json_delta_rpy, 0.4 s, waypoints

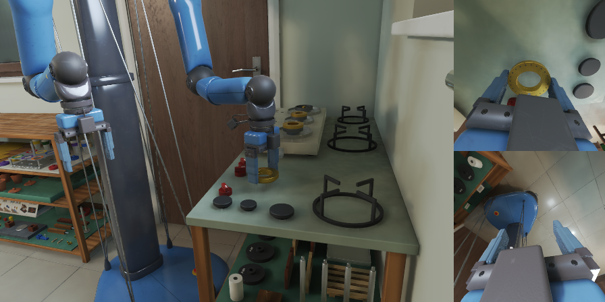R 216 -220 128, 0 0 -100, 0 -100 0, 94. L 472 137 40, 0 0 -100, 9 -100 0, 81. Base. Camera 1010 -464 384, -71 63 -32, 68 73 -7

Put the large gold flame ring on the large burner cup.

{"right": {"position": {"x": -0.5, "y": 0.5, "z": 0.3}}, "left": {"position": {"x": -58.0, "y": 128.7, "z": 43.1}, "rotation": {"roll": 0.2, "pitch": 0.0, "yaw": -0.1}, "grip": 0.76}}
